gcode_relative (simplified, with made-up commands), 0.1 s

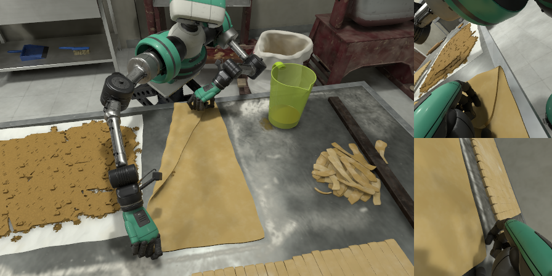R 548 -783 -3, -3 -34 -94, 98 -18 4, 24, tips 14 19 106, 17 74 108, 6 44 75, -10 41 66, -22 39 60. L 324 -199 8, -7 -11 -99, 59 80 -13, 25, tips 16 -19 106, 16 -74 107, 6 -43 74, -10 -40 66, -21 -39 60. Camera 901 -980 783, -41 59 -70, 82 57 -1

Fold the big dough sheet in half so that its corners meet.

T1 G91 G1 X0.5 Y1.3 Z0.8 A0.0 B0.0 C0.0 S18.9
T1 M100 (index) 0.4 -1.7 -0.1
T2 G91 G1 X0.0 Y-0.1 Z0.0 A0.0 B0.0 C0.0 S19.2
T2 M100 (index) 0.2 1.7 0.0
